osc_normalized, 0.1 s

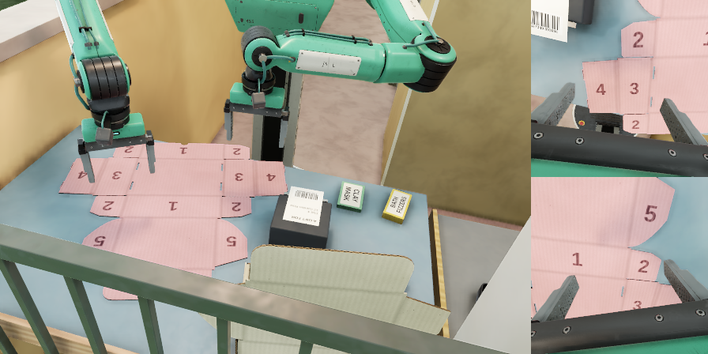R 715 -234 919, 1 -1 -100, 49 -87 1, 110. L 564 22 947, 0 0 -100, 0 -100 0, 110. Base. Camera 1347 142 1461, -78 -9 -62, -16 99 6

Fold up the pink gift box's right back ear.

[0.000, 0.000, 0.000, 0.000, 0.000, 0.000, -1.00, 0.000, 0.000, 0.000, 0.000, 0.000, 0.000, -1.00, -0.009, 0.089, -0.086]
